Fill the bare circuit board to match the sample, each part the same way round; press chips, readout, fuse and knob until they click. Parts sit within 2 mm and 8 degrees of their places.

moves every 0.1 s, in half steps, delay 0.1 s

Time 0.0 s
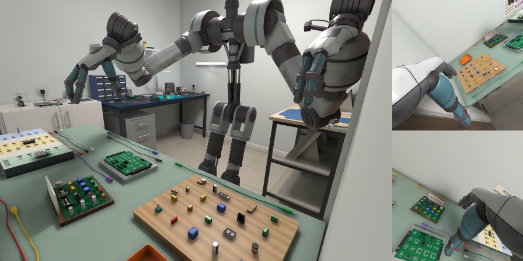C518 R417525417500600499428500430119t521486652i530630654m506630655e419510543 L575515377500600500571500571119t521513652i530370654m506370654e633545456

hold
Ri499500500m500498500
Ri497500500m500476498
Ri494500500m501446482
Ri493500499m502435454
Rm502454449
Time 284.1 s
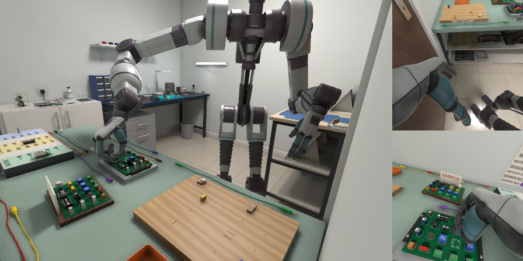C518 R424585417524594475428500430000t525549631i528564634m509554588e404482549 L613583459478588543533465588119t521514652i530370654m506370654e667553563

R500486500m500500496
R500486500t501509496i502491495m500500496
Rt501508497i501492496m500500496
Rt501509496i500491495m500500496
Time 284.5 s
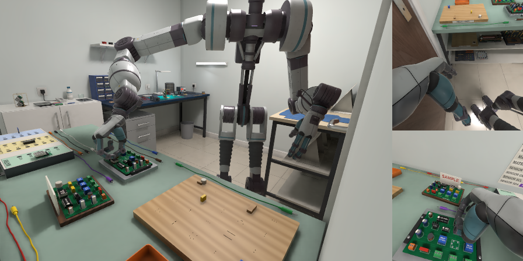C518 R424583418524594475428500431000t524550632i531563635m509554582e404479549 L612583459478588543533466588119t521514652i530370654m506370654e667553563

Rm500501497
R500498500
R501488498500496500500t501505497i501496496m500500502
R507478494500492500500t501497500i500505499m500500507e488460482
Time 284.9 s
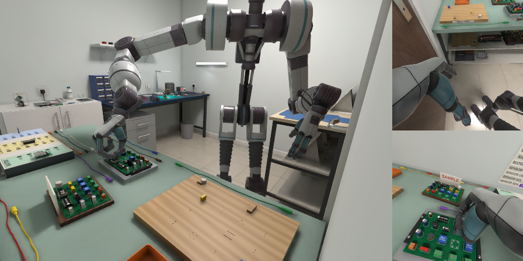C518 R424582418524594475429500430000t524550632i528564635m509555580e403478549 L612583459478588543533465588119t521514652i530370654m506370654e667553563

R524474482500482500500t500492501i498511500m500501510e488464476
R546480469502472501500t500491502i499510501m500499509e494490472
R563486454500464500500t500494501m500500507e505532476
R572494447501460498500m500500503e514566480
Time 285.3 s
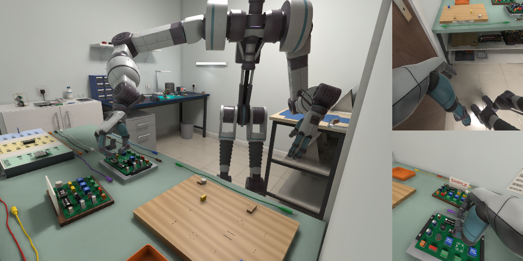C518 R432577412527594480442500419003t524542633i527575635m509554592e402476544 L612583459478588543533465588119t521514652i530370654m506370654e667553563

R583500442501454498500e524590477
R589502438500450500500e532604467
R595498432498448499500e542616458
R600504430501446498500e556630444
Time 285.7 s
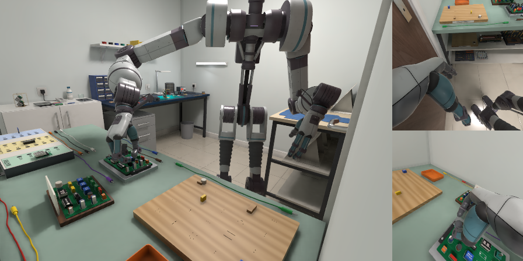C518 R449577400532594491472500404004t524541633i527575635m509554593e408497537 L612583459478588543533465588119t521514652i530370654m506370654e667553563

R604498427499444497500e561620427
R604496427499444497500e554588410
R602502430498444499500e547562396
R601498428498444499500e549550384
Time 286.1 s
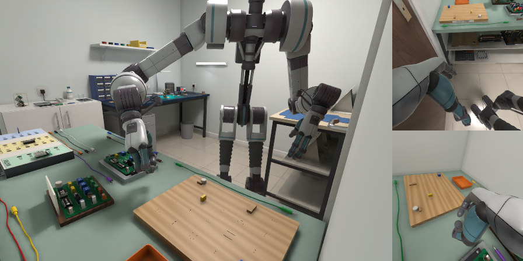C518 R470577386534594504511500401004t524541633i527575635m509554593e420516519 L612582459478588543533466588119t521514652i530370654m506370654e667553563

R603502428500444500500
R604498427500444500500
R600500431500448500500
R585506441500454500500
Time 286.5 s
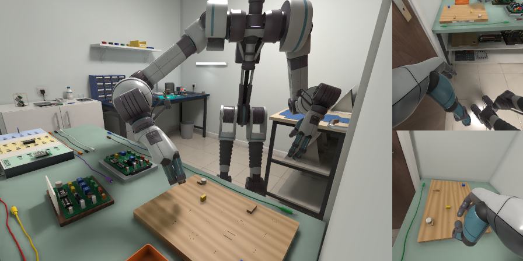C518 R491577372530594516548500412004t524541633i527575635m509554593e433524494 L612583459478588543533465588119t521514652i530370654m506370654e667553563

R565510454500464500500
R544518470500472500500
R526524482500480500500
R512524492498488499500
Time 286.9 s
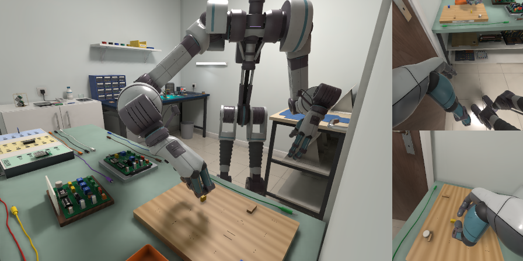C518 R501581365526594523566500425004t524541633i527575635m509554593e443526479 L612583459478588543533465588119t521514652i530370654m506370654e667553563

R503518497498494499500
hold
hold
R500500500499500502500
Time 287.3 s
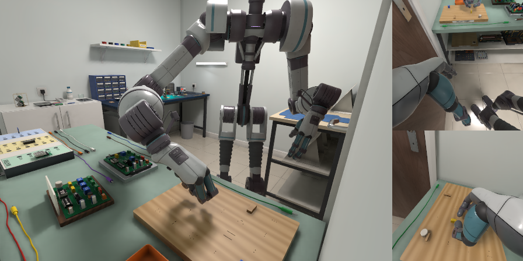C518 R502583365525594523568499427004t524541633i527575635m509554593e444527478 L612583459478588543533465588119t521514652i530370654m506370654e667553563

hold
hold
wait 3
R510504506
R519508512
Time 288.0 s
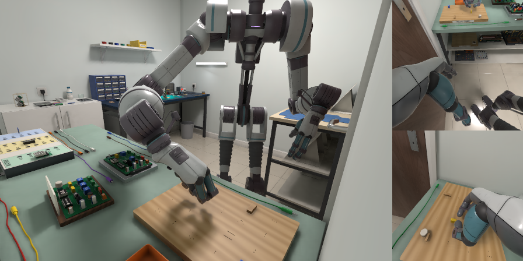C518 R502583365525594523568500427004t524541633i527575635m509554593e444527478 L612583459478588543533465588119t521514652i530370654m506370654e667553563

R519512512
R512510507
R505510504
R502508501t500503500i500498500
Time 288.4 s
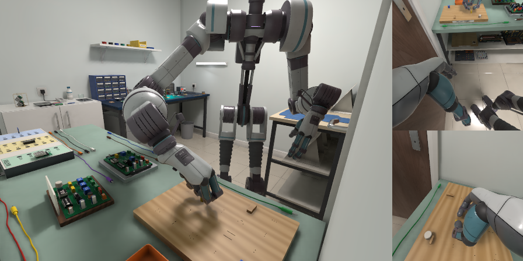C518 R505585367525594523568500427004t524541633i527575635m509554593e445529480 L612583459478588543533465588119t521514652i530370654m506370654e667553563

R498508499t500506500i500495500
hold
R500502500i501495500
Rt500503500i501495500
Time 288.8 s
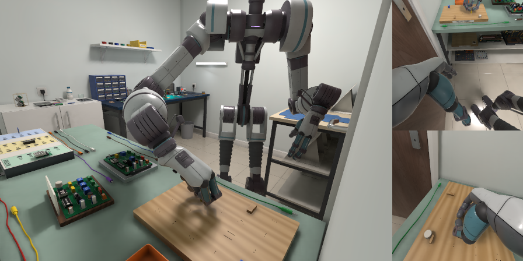C518 R505586366525594523568500427000t524546633i527570635m509554593e445529480 L612583459478588543533465588119t521514652i530370654m506370654e667553563

Rt500499500i500498500
Rt500502498i500497498m500500499
Rt501506496i501494496m500499496
Rt502510495i502492495
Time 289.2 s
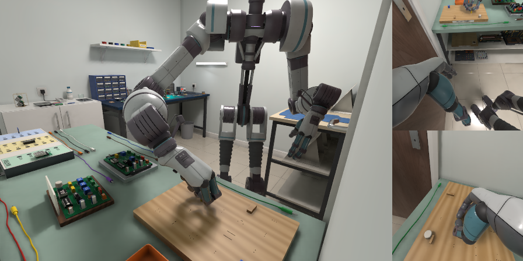C518 R505586366525594523568500427000t524545633i527569635m509554591e445529480 L612583459478588543533465588119t521514652i530370654m506370654e667553563

Rm500500496
Rt502511495i502490495m500500496
Rm500500496
Rm500500496
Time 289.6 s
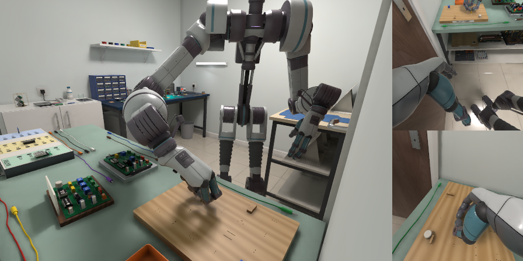C518 R505586366525594523568500427000t524546633i528569636m509554586e445529480 L612583459478588543533465588119t521514652i530370654m506370654e667553563

hold
R500498500i501490494m500500496
R500494500
R500490500
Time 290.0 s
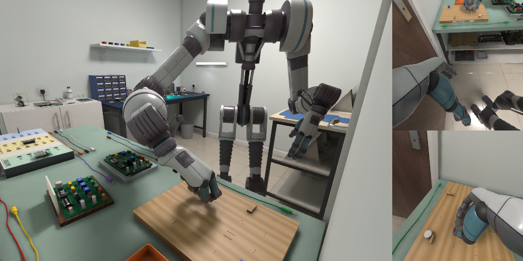C518 R505586366525594523568500427000t524546633i527569636m509554581e445529479 L612583459478588543533465588119t521514652i530370654m506370654e667553563

R500484500m500501498
R499472502500496500500
R493458506500490500500
R473454520500476500500
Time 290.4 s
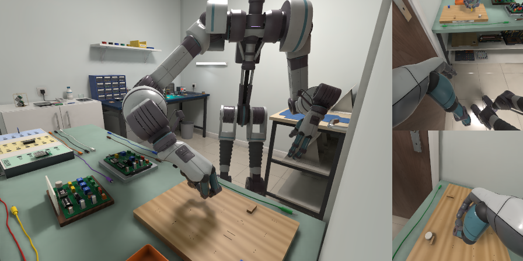C518 R505580367524594523571500429000t524546633i527569636m509555579e443527479 L612583459478588543533465588119t521514652i530370654m506370654e667553563

R449458536503462499500
R421474555503450499500
R403488567503440499500
R393500576502436501500
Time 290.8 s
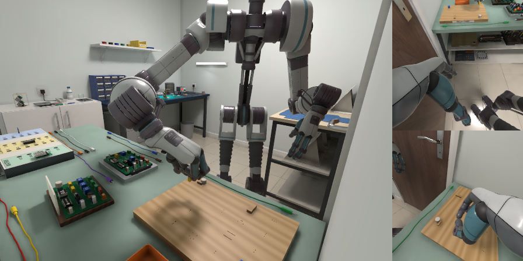C518 R490575378515594529590500455000t524546633i527569636m509555579e438521479 L612583459478588543533465588119t521514652i530370654m506370654e667553563

R393500576502436501500
R392500578504436501500
R392500578504436501500e471462502
R392500578504434501500e469462507
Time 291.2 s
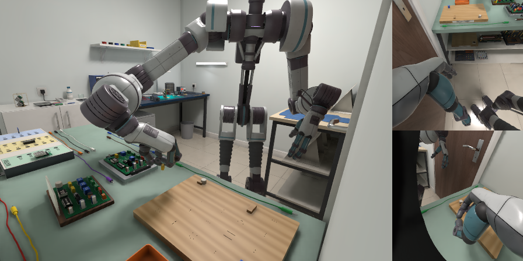C518 R468575394500595532600500499000t524546633i527569636m509555579e431514481 L612583459478588543533465588119t521514652i530370654m506370654e667553563

R392500578504434501500e462450509
R393502581504436501500e451432511
R395498577504438501500e445418515
R406500571504444501500e455430517
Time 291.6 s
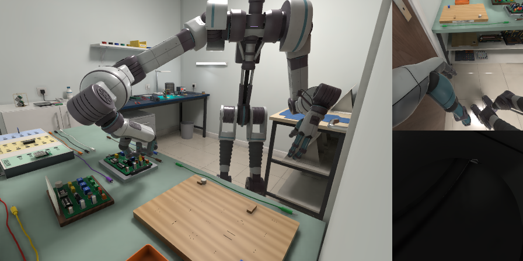C518 R446574409485595528591501542000t524546633i527569636m509555579e421501485 L612582459478588543533466588119t521514652i530370654m506370654e667553563

R425504561504454501500e469456520
R443502542502466501500e479474520
R458506531502474501500e485480511
R475512520502482501500e490482503
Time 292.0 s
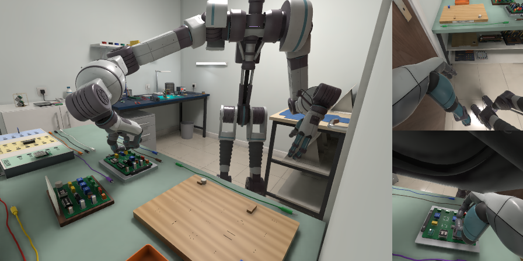C518 R433575419478595524576501565000t524546633i527569636m509555579e416494488 L612583459478588543533465588119t521514652i530370654m506370654e667553563

R485510511502488501500e494484500
R492506503
hold
hold
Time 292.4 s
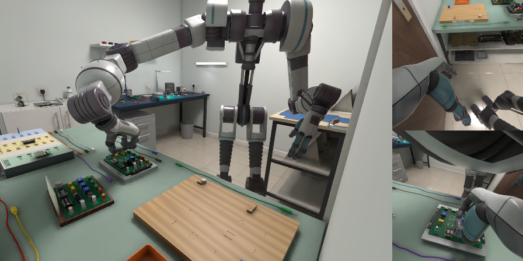C518 R431577420477594524573501569000t524546633i527569636m509555579e415492488 L612583459478588543533465588119t521514652i530370654m506370654e667553563

hold
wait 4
R489500511
R481502521500502500500
R481510521
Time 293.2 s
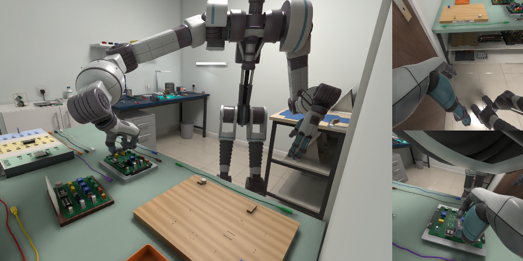C518 R430577421476594524573501568000t524546633i527569636m509555579e414492490 L612583459478588543533465588119t521514652i530370654m506370654e667553563

R489518513
R493524506
R497524503
R497520501
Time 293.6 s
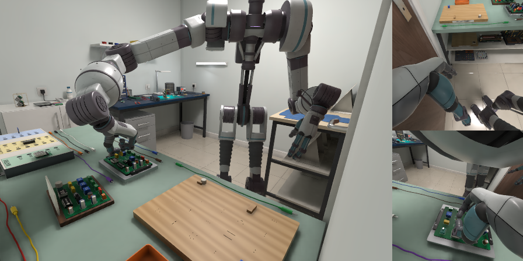C518 R428581424477594524573501568000t524546633i527569636m509555579e414493491 L612583459478588543533465588119t521514652i530370654m506370654e667553563

R497514501
R500510500
R502508501
R502506501
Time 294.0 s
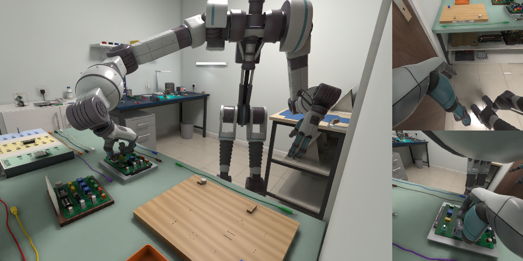C518 R427584424477594524574501568000t524546633i527569636m509555579e415494490 L612583459478588543533465588119t521514652i530370654m506370654e667553563

R500504500
hold
hold
R503504499
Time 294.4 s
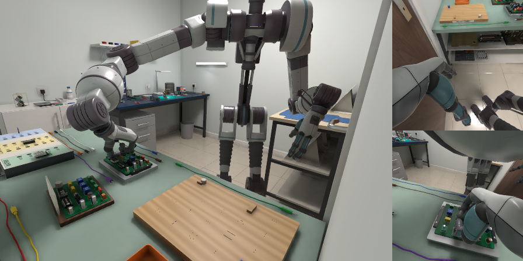C518 R427584424477594524574501568000t524546633i527569636m509555579e415494491 L612583459478588543533465588119t521514652i530370654m506370654e667553563

R503502497
R504502500
hold
R501502503
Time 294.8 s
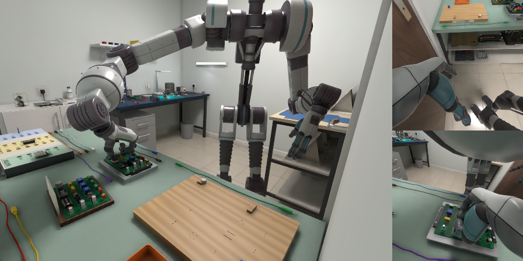C518 R428584424477594524573501568000t524546633i527569636m509555579e415494490 L612583459478588543533465588119t521514652i530370654m506370654e667553563

R499500504
R497500503
hold
R498500499
